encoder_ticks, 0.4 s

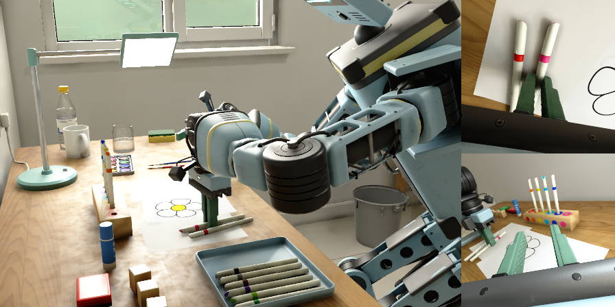R joints 61 18 -17 100 -93 54 -48, 600 -67 129, 41 91 -6, 91 -41 -1, 34. L joints 107 45 -79 108 79 -92 -83, 501 211 14, -1 -1 -100, 58 -81 0, 10. Torso joints 292. Base. Camera 363 1164 461, 9 -95 -29, -100 -9 -1
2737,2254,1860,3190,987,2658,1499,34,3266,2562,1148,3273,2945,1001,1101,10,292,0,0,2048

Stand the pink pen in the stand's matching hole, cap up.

2737,2255,1860,3190,987,2659,1499,34,3283,2556,1153,3280,2944,983,1110,0,292,0,0,2048
